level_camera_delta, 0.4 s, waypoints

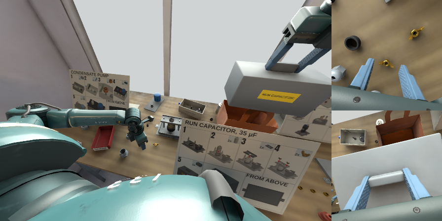R 330 125 307, 7 95 29, 97 0 -24, 59. L -130 537 302, 1 100 0, 54 0 -84, 48. Base. Head 21 44. Camera 1418, 0 69 72, 100 0 0

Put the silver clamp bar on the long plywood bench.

R500499500500500500490 L538414527504535482522 B500500500
